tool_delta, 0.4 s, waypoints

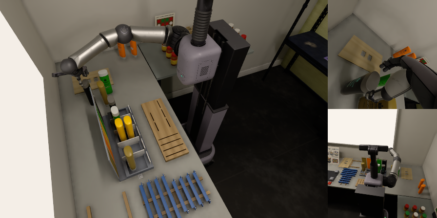R -423 776 779, 0 100 0, -2 0 100, 62, tips 13 2 104, 20 77 106, 6 76 105, -8 34 56. Base. Camera 955, 1 80 60, 100 -1 0

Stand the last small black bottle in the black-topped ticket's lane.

R500499534500500501501t500499500i500500500m500500500r500500500
